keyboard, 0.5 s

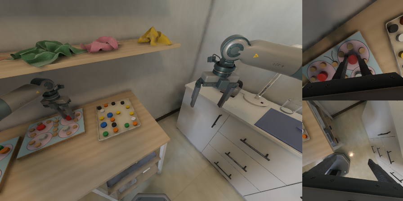R 277 343 373, 0 100 0, 100 0 -1, 128. L -576 543 463, 0 100 0, 99 0 13, 39. Base. Camera 584, 0 65 76, 100 0 0

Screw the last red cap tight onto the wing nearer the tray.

L> d1 r2 q2 z15
